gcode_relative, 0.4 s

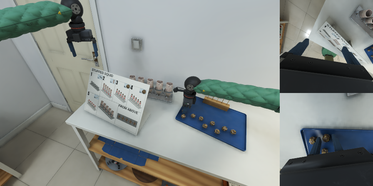R 712 -295 32, -1 0 -100, 94 -34 0, 35. L 806 298 375, 0 0 -100, 0 -100 0, 110. Base. Camera 150 0 636, 77 0 -63, 0 -100 0

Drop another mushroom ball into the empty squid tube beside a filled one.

T1 G91 G1 X0.3 Y-0.1 Z-3.4
